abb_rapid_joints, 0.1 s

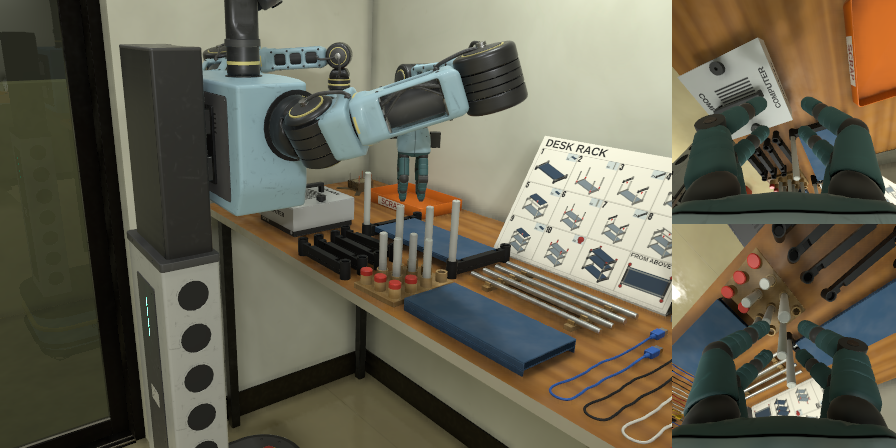R joints 120 50 -108 129 108 -83 21, 351 -141 973, 0 0 -100, 58 81 0, 28, tips 19 -22 131, 19 22 131, -19 21 131, -19 -21 131. L joints 117 63 -107 103 -77 94 18, 463 301 999, 0 0 -100, 94 -35 0, 34, tips 19 25 131, 19 -25 131, -19 -25 131, -19 25 131. Torso joints 643. Base. Camera -438 -1070 1297, 52 80 -31, 84 -54 1
T_ROB_R: MoveAbsJ [120.0,49.6,-107.5,129.2,108.5,-82.9,21.0], vmax, fine, tool0;
T_ROB_R: g_MoveTo 28.0;
T_ROB_R: Set_thumb [18.6,-22.1,131.4];
T_ROB_R: Set_index [18.6,22.1,131.4];
T_ROB_R: Set_middle [-18.6,21.1,131.2];
T_ROB_R: Set_ring [-18.6,-21.2,130.8];
T_ROB_L: MoveAbsJ [116.9,63.1,-106.9,103.1,-77.1,94.2,18.3], vmax, fine, tool0;
T_ROB_L: g_MoveTo 34.3;
T_ROB_L: Set_thumb [18.6,25.1,131.4];
T_ROB_L: Set_index [18.6,-25.4,130.6];
T_ROB_L: Set_middle [-18.6,-24.7,130.9];
T_ROB_L: Set_ring [-18.6,24.8,131.0];
Set_torso [643.3];
Set_base [0.0,0.0,0.0];

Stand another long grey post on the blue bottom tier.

T_ROB_R: MoveAbsJ [119.0,49.6,-108.4,129.8,106.9,-81.8,21.5], vmax, fine, tool0;
T_ROB_R: g_MoveTo 27.9;
T_ROB_R: Set_thumb [18.6,-23.0,131.4];
T_ROB_R: Set_index [18.6,21.8,131.3];
T_ROB_R: Set_middle [-18.6,21.2,131.2];
T_ROB_R: Set_ring [-18.6,-20.8,131.2];
T_ROB_L: g_MoveTo 34.5;
T_ROB_L: Set_index [18.6,-25.5,130.5];
T_ROB_L: Set_middle [-18.6,-24.3,131.1];
T_ROB_L: Set_ring [-18.6,25.1,131.0];
Set_base [-0.1,0.0,0.0];
